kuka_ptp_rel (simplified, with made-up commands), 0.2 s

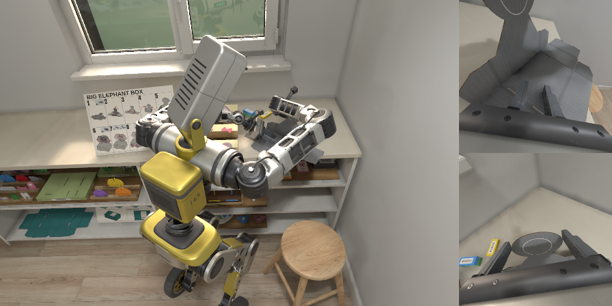R joints 103 20 -114 86 -133 57 88, 648 -83 147, 80 -2 -60, -2 -100 0, 102. L joints 70 27 -91 80 -82 23 -29, 557 -31 17, 35 -76 -55, -91 -42 0, 30. Torso joints 284. Base. Camera -441 -517 923, 59 45 -67, 57 -82 -5

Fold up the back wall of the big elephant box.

R: PTP_REL {A1 1.77, A2 3.14, A3 0.21, A4 10.18, A5 -0.45, A6 4.82, A7 4.38}
R: GRIP(99.4)
L: PTP_REL {A1 -0.03, A2 -0.03, A3 0.05, A4 -0.08, A5 0.08, A6 0.05, A7 -0.10}
